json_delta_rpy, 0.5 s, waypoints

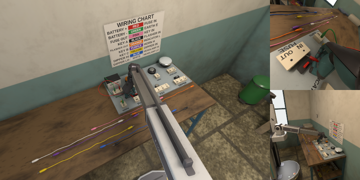R 746 -66 8, -8 -19 -98, -35 93 -15, 0, tips 18 34 104, 20 60 101, 6 36 86, -9 31 78, -18 32 70. Base. Camera 131 134 841, 61 -23 -76, -39 -92 -3

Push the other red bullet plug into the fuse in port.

{"arm": {"position": {"x": 0.1, "y": -1.2, "z": -4.2}, "rotation": {"roll": -0.2, "pitch": -0.1, "yaw": 0.0}, "thumb": {"thumb_x": 0.8, "thumb_y": 4.3, "thumb_z": -2.3}, "index": {"index_x": -0.4, "index_y": -2.7, "index_z": 1.2}, "middle": {"middle_x": 0.0, "middle_y": -2.0, "middle_z": -4.0}, "ring": {"ring_x": 0.0, "ring_y": -1.0, "ring_z": -4.0}, "little": {"little_x": 1.6, "little_y": -1.0, "little_z": -3.5}}}
